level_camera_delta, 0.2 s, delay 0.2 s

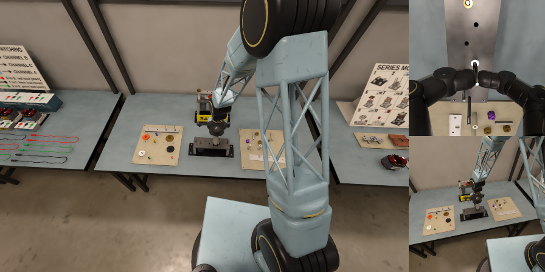R 61 801 538, -2 100 5, 5 -5 100, 0, tips 0 -13 157, 30 99 175, 0 9 159, -30 95 177. Base. Camera 1791, 0 82 57, 100 0 0

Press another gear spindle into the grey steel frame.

R500512500t500517489i500500500m500472480r500500500 B500500500
